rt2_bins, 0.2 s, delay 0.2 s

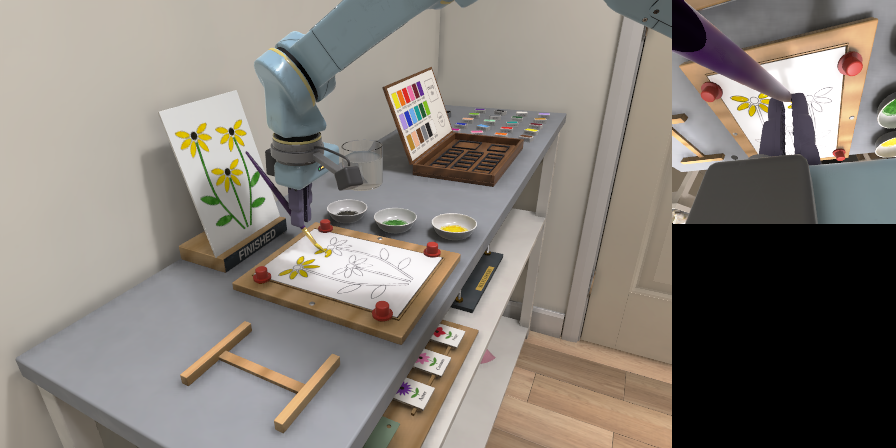R 676 166 70, 7 -1 -100, 1 -100 1, 7. Camera 304 664 355, 48 -76 -44, -86 -51 -5

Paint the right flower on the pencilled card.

0 121 122 131 128 128 128 255
